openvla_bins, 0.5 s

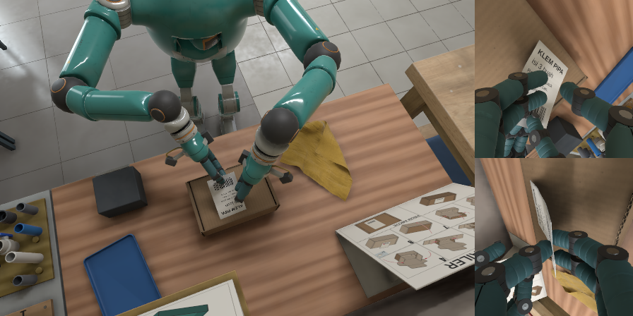R -46 53 750, 49 71 50, -26 -43 86, 0, tips 0 -8 144, 12 3 145, -12 6 145. L 9 87 712, -31 63 71, -34 63 -70, 12, tips 0 15 145, 12 -14 147, -12 -14 147. Base. Camera 1646, 1 -36 -93

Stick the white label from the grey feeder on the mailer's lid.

127 129 142 143 123 130 0 128 128 128 128 128 128 128 128 128 110 144 145 128 128 128 24 128 128 128 128 128 128 128 128 128 128 128 128
